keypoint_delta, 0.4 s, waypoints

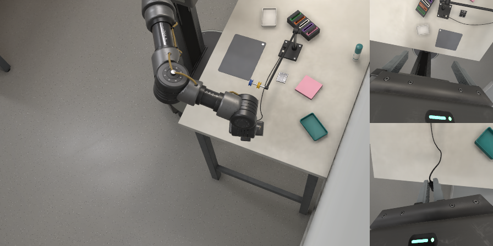R -29 1572 651, 4 94 33, 99 1 -14, 11. L 30 1316 1155, 0 100 0, -45 0 -90, 110. Camera 1712, -15 91 40, 99 16 0

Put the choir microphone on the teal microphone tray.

R632518527493514409484514419 L500500500500499501500499501
